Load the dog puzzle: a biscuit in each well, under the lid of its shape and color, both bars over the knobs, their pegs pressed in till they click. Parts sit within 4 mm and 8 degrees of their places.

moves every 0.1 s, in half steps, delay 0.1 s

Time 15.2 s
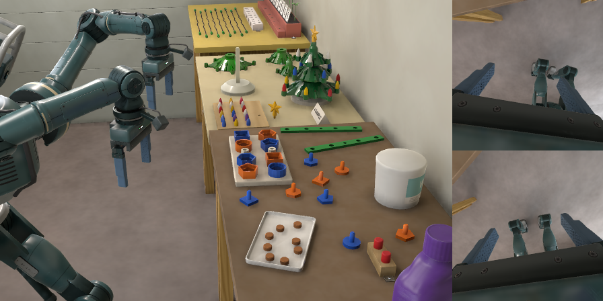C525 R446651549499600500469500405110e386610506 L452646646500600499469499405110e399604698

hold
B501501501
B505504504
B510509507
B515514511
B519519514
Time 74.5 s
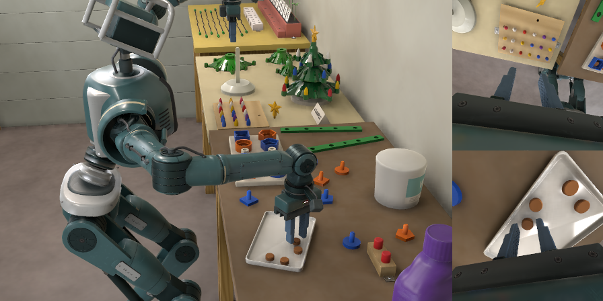C525 R541703555499600500418499443030e470642532 L505639775500600500508500400040e434608779

hold
hold
R500500500500500500497
hold
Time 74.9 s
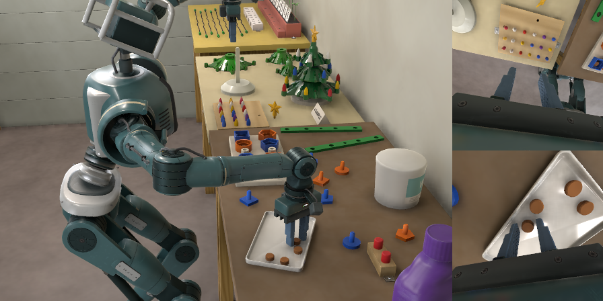C525 R541704555499600500418499443030e470642532 L505639775500600500508500400040e434608779

R500500500500502500496
hold
R500500500500500500497
hold
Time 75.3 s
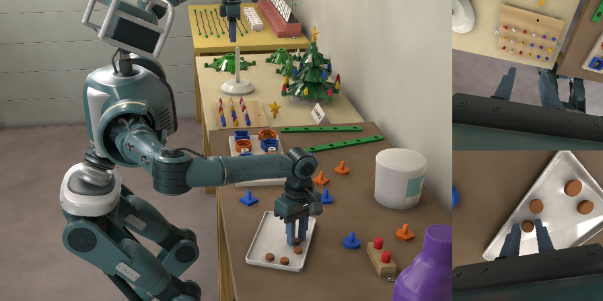C525 R541704555499600500417499444023e470642532 L505639775500600500508500400040e434608779

R500500500500500500497
hold
hold
hold
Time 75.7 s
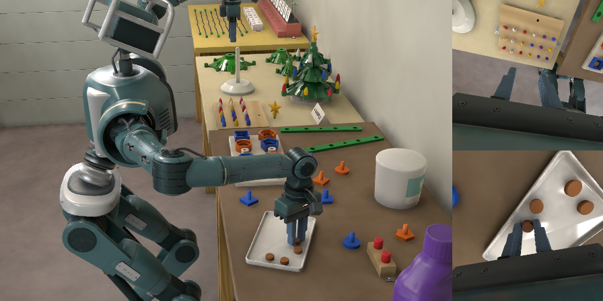C525 R541704555499600500418499443021e470642532 L505639775500600500508500400040e434608779

hold
hold
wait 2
R499480512500498500500
R499464528
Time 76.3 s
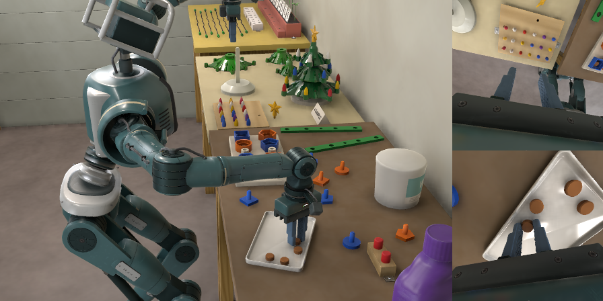C525 R541704555499600500418499443020e470642532 L505639775500600500508500400040e434608779

R499456562500496500500
R496462590500492500500
R494468608500490500500e533472523
R491472611500492500500e538468529
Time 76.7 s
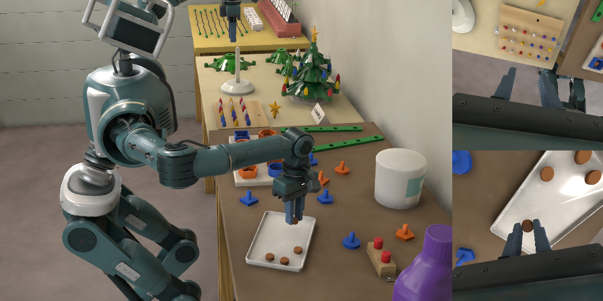C525 R540696569500600499420499440020e473639534 L505639775500600500508500400040e434608779

R492476613500492500500e541466535
R495480614502492499500e547468541
R495484614502490499500e550470546
R495484614501490502500e551470552
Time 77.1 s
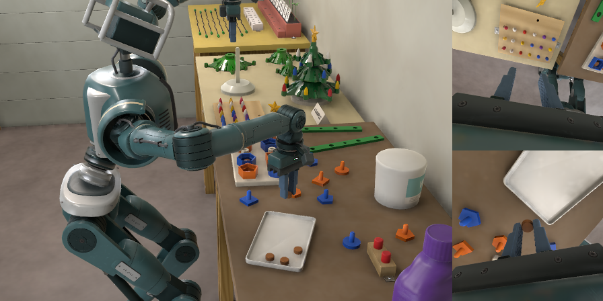C525 R538691592500600499424499435020e481632541 L505639775500600500508500400040e434608779

R495486614501490502500e553472560
R495486614500492500500e550472564
R494488612502492499500e548476569
R495490614502490499500e547478575
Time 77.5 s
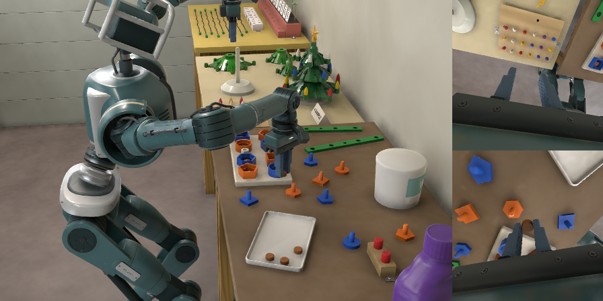C525 R537688616500600499428499430020e492626554 L505639775500600500508500400040e434608779

R495492614503490501500
R495494614500490500500
R495496614500490500500
R495498614500490500500
